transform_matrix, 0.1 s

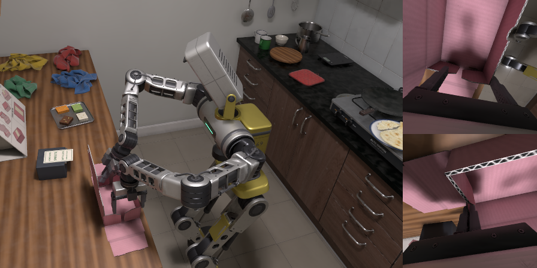R 523 -92 43, 54 2 -84, -3 100 0, 2. L 460 110 70, 7 0 -100, -100 -4 -7, 95. Base. Camera 637 1042 1141, -34 -72 -60, -93 37 8
right matrix: -0.840 -0.032 0.541 0.523 -0.026 0.999 0.019 -0.092 -0.541 0.002 -0.841 0.043; gripper: 0.002
left matrix: 0.042 -0.997 0.067 0.460 -0.999 -0.042 0.004 0.110 -0.001 -0.067 -0.998 0.070; gripper: 0.095
base: 0.000 0.000 0.000

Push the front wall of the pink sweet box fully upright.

right matrix: -0.848 -0.033 0.529 0.523 -0.026 0.999 0.020 -0.092 -0.529 0.003 -0.849 0.039; gripper: 0.000
left matrix: 0.044 -0.997 0.057 0.463 -0.999 -0.043 0.005 0.111 -0.002 -0.057 -0.998 0.066
